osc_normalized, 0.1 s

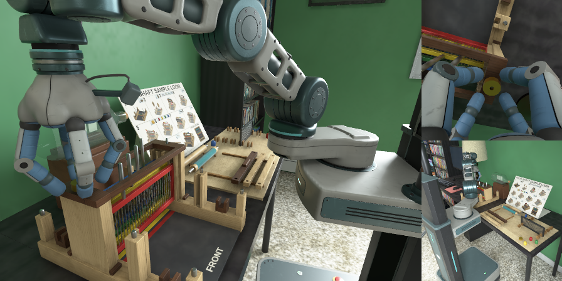R 543 405 203, -1 1 -100, 62 78 0, 41, tips 0 -30 157, 30 0 157, 0 30 158, -30 0 158. Base. Camera 268 679 388, 23 -92 -33, -97 -25 2

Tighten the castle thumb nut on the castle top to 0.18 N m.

[0.002, 0.001, -0.005, 0.000, -0.002, 0.313, 0.49, 0.000, 0.000, 0.000, 0.000, 0.000, 0.000, 0.000, 0.000, 0.000, 0.000, 0.000, 0.000, 0.000, 0.000, 0.000]
